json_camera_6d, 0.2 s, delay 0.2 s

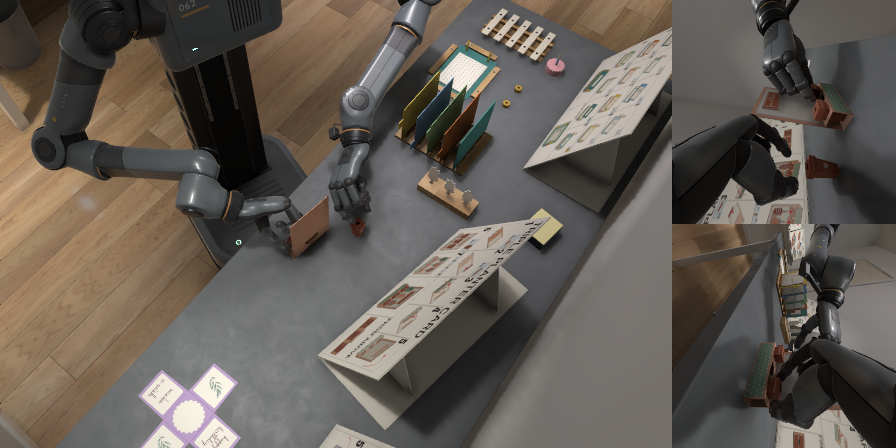R -90 30 1279, 53 77 36, 80 -59 8, 15, tips 17 25 124, 25 68 125, 6 44 73, -13 41 65. L 49 -26 1275, 40 87 29, 58 -48 66, 15, tips 16 -24 123, 25 -69 125, 6 -44 75, -13 -40 67. Camera 1195, 0 -47 -88
{"right": {"position": [-0.090, 0.030, 1.279], "rotation": [-0.276, -0.241, 0.930, 0.801, -0.593, 0.084], "gripper": 0.015, "thumb": [0.017, 0.025, 0.124], "index": [0.025, 0.068, 0.125], "middle": [0.006, 0.044, 0.073], "ring": [-0.013, 0.041, 0.065]}, "left": {"position": [0.049, -0.026, 1.275], "rotation": [-0.711, 0.098, 0.697, 0.578, -0.484, 0.657], "gripper": 0.015, "thumb": [0.016, -0.024, 0.123], "index": [0.025, -0.069, 0.125], "middle": [0.006, -0.044, 0.075], "ring": [-0.013, -0.040, 0.067]}}

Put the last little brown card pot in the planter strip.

{"right": {"position": [-0.093, 0.021, 1.268], "rotation": [-0.276, -0.241, 0.930, 0.801, -0.593, 0.084], "gripper": 0.015, "thumb": [0.017, 0.024, 0.124], "index": [0.025, 0.068, 0.125], "middle": [0.006, 0.044, 0.075], "ring": [-0.013, 0.041, 0.066]}, "left": {"position": [0.048, -0.023, 1.278], "rotation": [-0.684, 0.072, 0.725, 0.612, -0.485, 0.625], "gripper": 0.018, "thumb": [0.016, -0.022, 0.123], "index": [0.025, -0.070, 0.125], "middle": [0.006, -0.044, 0.075], "ring": [-0.013, -0.040, 0.066]}}
